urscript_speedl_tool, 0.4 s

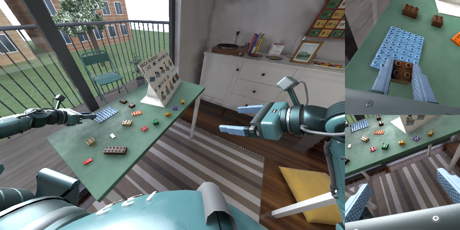R 199 258 271, -54 56 62, 73 -5 68, 110. L -455 427 477, 36 58 73, 90 -1 -44, 30. Base. Camera 484, 0 67 75, 100 0 0

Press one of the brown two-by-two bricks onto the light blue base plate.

speedl(in_tool([0.000, 0.000, 0.000, 0.00, 0.00, 0.00]), a=5) # right
rq_move(0) # right
speedl(in_tool([0.105, 0.000, 0.162, -0.27, 0.01, 0.18]), a=5) # left
rq_move(255) # left
set_base([0.000, 0.000, 0.000])
